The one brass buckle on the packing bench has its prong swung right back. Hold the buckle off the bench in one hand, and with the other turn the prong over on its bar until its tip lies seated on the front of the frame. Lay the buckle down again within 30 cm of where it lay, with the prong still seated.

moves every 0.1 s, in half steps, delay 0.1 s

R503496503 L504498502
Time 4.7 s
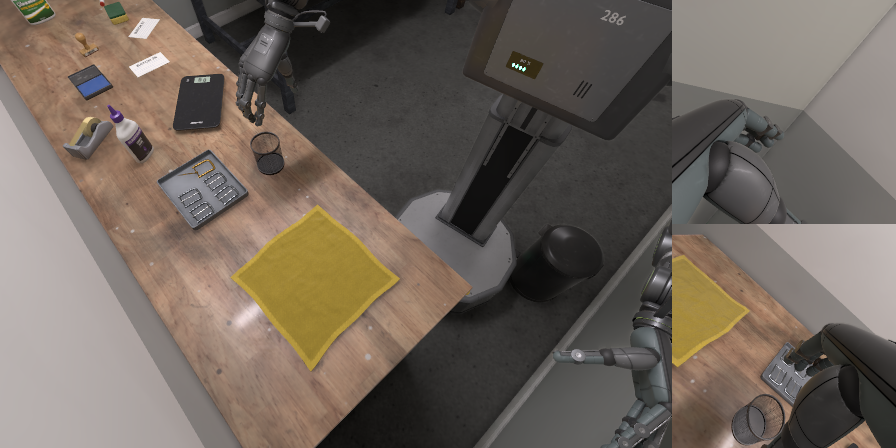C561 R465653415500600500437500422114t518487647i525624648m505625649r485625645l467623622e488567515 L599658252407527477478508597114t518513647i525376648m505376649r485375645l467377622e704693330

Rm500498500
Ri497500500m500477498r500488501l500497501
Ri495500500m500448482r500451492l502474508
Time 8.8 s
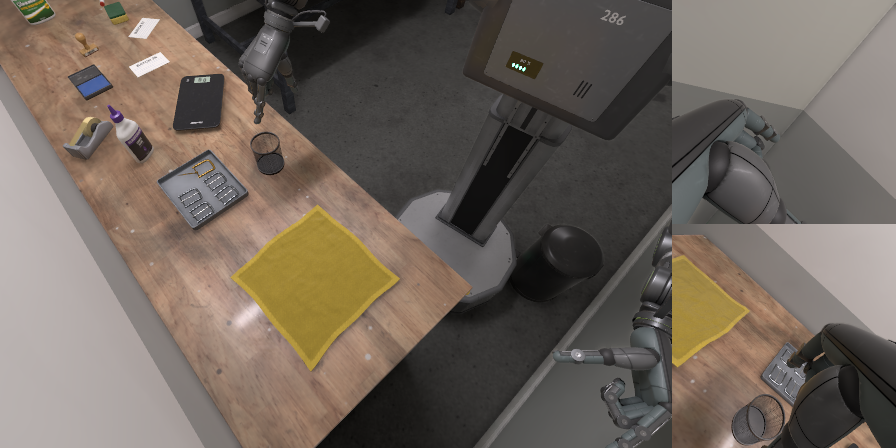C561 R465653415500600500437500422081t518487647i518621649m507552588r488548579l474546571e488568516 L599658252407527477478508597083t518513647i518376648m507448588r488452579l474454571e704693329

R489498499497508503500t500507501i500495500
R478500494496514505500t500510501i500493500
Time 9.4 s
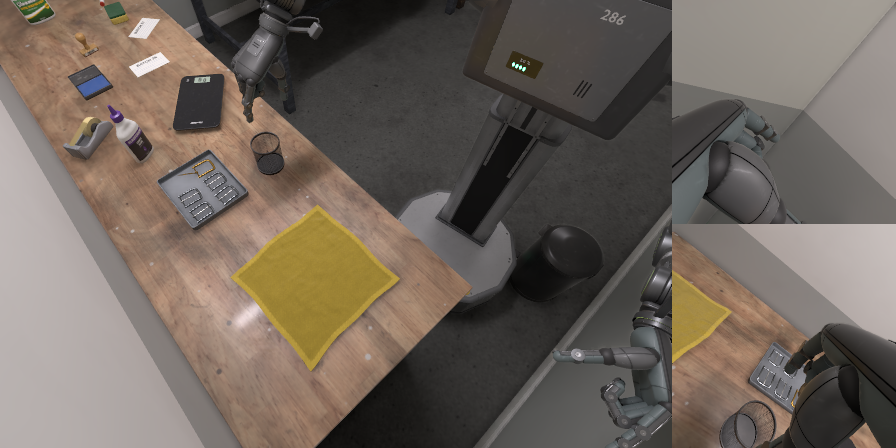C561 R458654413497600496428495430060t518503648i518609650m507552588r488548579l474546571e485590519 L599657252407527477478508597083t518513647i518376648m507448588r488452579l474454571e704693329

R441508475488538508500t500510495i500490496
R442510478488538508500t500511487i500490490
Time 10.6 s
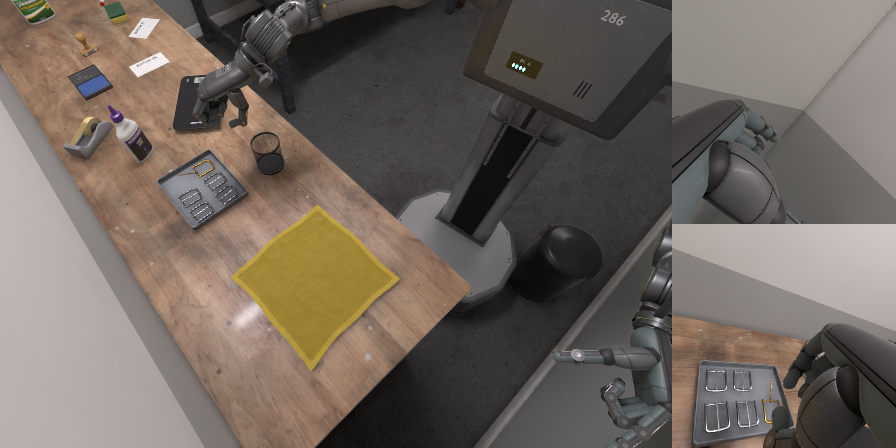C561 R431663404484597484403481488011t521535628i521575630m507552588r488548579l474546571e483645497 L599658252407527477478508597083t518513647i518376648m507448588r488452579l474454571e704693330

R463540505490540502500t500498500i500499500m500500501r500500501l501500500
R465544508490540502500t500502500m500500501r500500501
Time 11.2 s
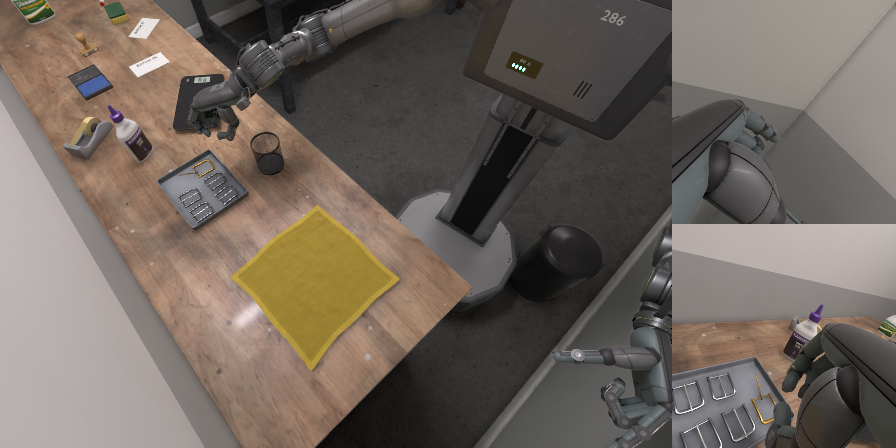C561 R422674406478596482404482521002t521540626i523568627m507551587r488548578l475547570e488659486 L599657252407527477478508597083t518513647i518376648m507448588r488452579l474454571e704693329

R475560521492540498500m500500502r500500501
R478562525492540498500r500500501l501500500
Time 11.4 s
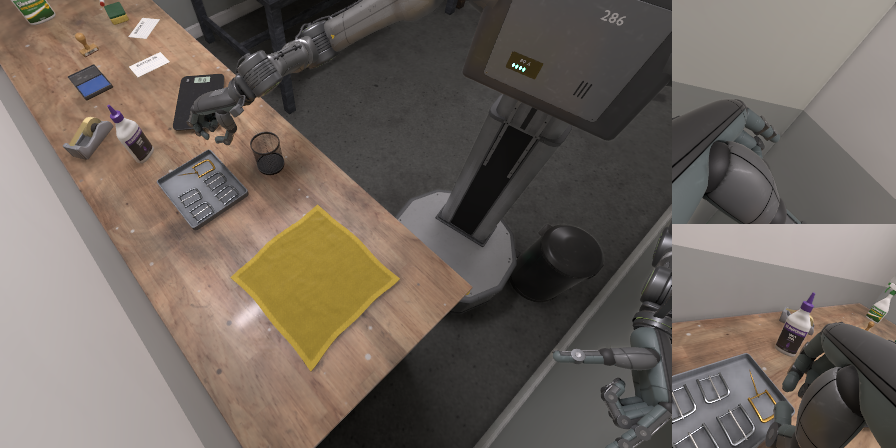C561 R419679407476596482407483532006t521538628i521572630m507552588r488548578l474547571e490662483 L599657252407527477478508597083t518513647i518376648m507448588r488452579l474454571e704693330

R479564526492540498500
R480566528494538499500
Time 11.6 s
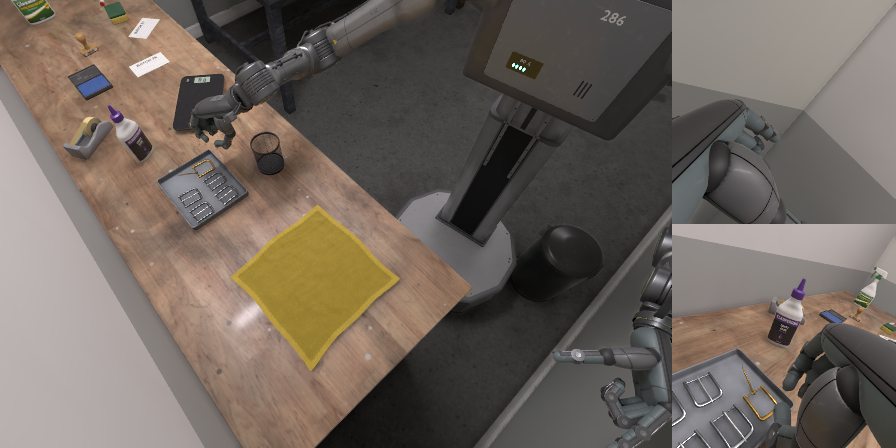C561 R417684409475595482411485542006t521538628i521573630m507552589r488548579l475547571e491665481 L599658252407527477478508597083t518513647i518376648m507448588r488452579l474454571e704693329

R480568528495538497500
R483564527495536497500
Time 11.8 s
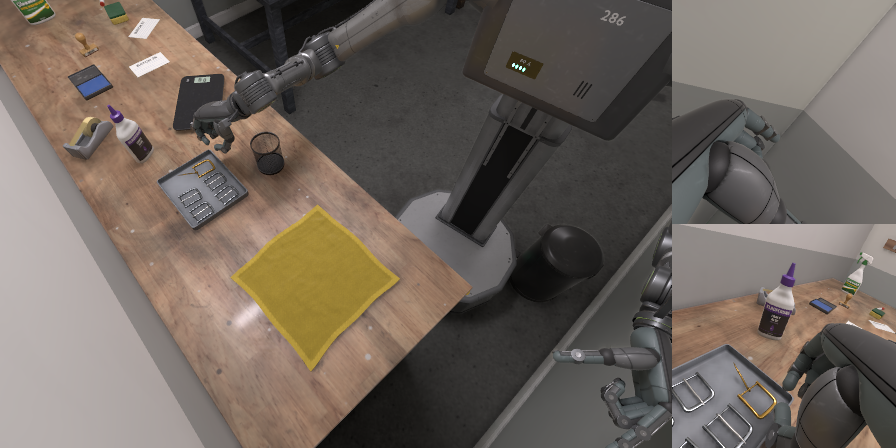C561 R415689412474595483415486551007t521538628i521573630m507552589r488548579l475547571e493668479 L599657252407527477478508597083t518513647i518376648m507448588r488452579l474454571e704693329

R485558524495532497500
R488544521496526498500
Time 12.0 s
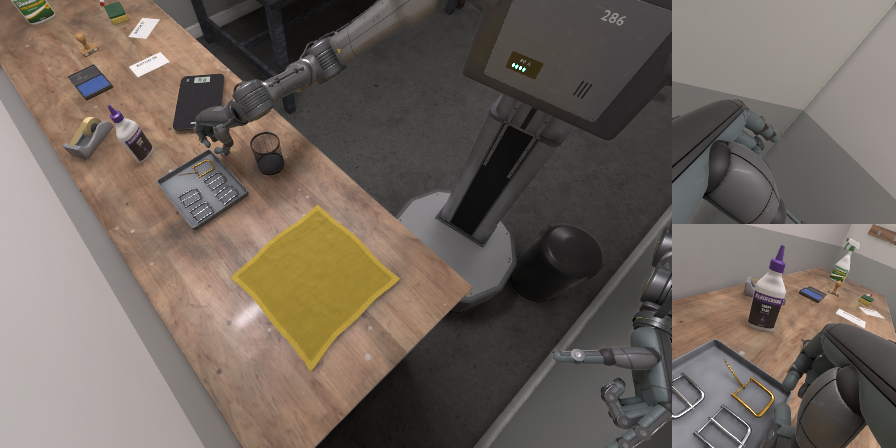C561 R414695414473595484421488560007t521538628i521573630m507552589r488548579l475547571e494670477 L599657252407527477478508597083t518513647i518376648m507448588r488452579l474454571e704693330

R492532516498518499500
R498518510
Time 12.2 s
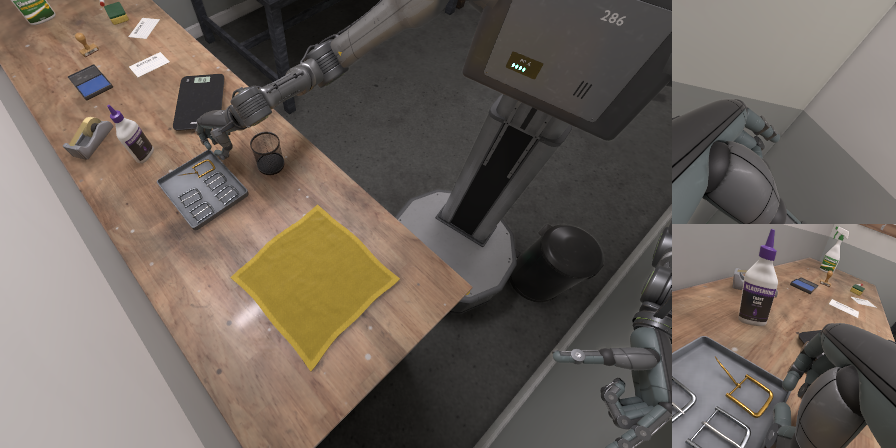C561 R412698415473595485425489565007t521538628i521573630m507552589r488548579l475547571e495672475 L599658252407527477478508597083t518513647i518376648m507448588r488452579l474454571e704693330

R502508505500506500500
hold
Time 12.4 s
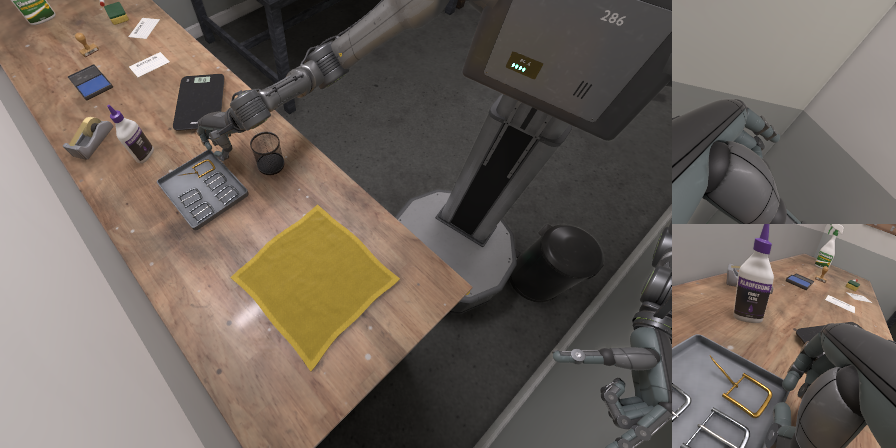C561 R412700416473595485427489567007t521538628i521573630m507552589r488548579l475547571e496673474 L599657252407527477478508597083t518513647i518376648m507448588r488452579l474454571e704693330

hold
hold
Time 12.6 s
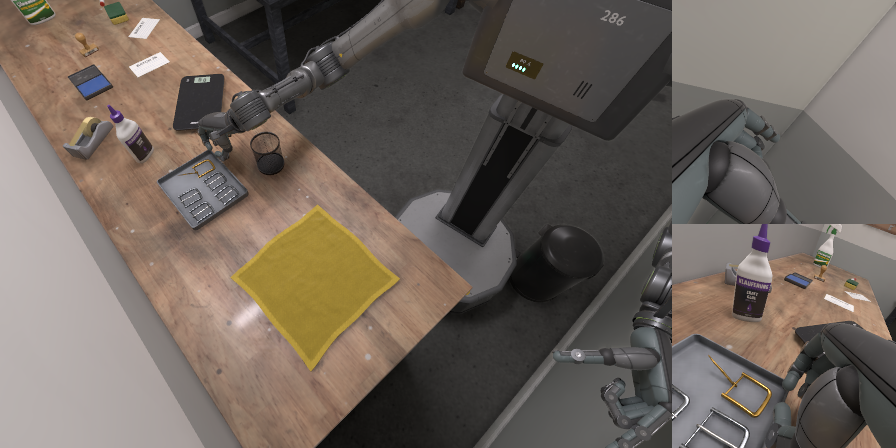C561 R412700416473595486427489568007t521538628i521573630m507552589r488548579l475547571e496673474 L599657252407527477478508597083t518513647i518376648m507448588r488452579l474454571e704693330

R502496501
hold
R502494501
R504494502
R504494502
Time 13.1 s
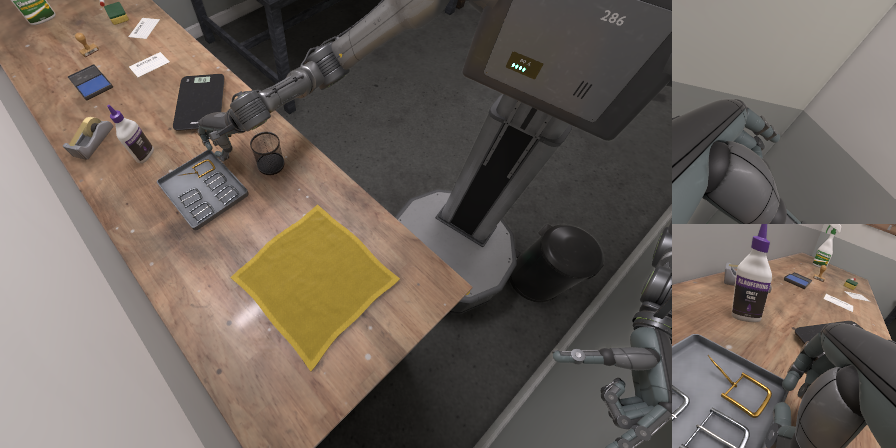C561 R412700416473595486428489568007t521538628i521573630m507552589r488548579l475547571e496673474 L599658252407527477478508597083t518513647i518376648m507448588r488452579l474454571e704693330

hold
hold
